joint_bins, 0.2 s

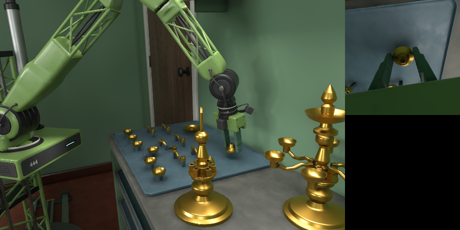R joints -9 43 102 14 27 -52, 883 150 799, 12 13 -99, 75 -66 1, 47. Torso joints 538. Base. Camera 963 -765 1170, -30 92 -25, 95 30 -5

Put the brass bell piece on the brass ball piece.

134 120 129 125 135 130 84 128 128 128 128
